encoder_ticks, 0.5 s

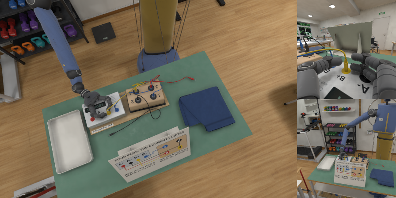R joints 23 60 -62 79 22 39 157, 798 -428 115, 70 72 -1, 71 -69 -9, 21, tips 0 -22 158, 15 21 160, -15 21 160. Torso joints 933. Base. Camera 1032 -166 1047, -30 0 -95, 9 100 -3
2305,2735,1342,2950,2293,2494,3837,21,0,-22,158,15,21,160,-15,21,160,933,0,0,2048

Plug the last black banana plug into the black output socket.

2288,2784,1365,3002,2294,2487,3850,21,0,-22,158,15,21,160,-15,21,160,933,0,0,2048
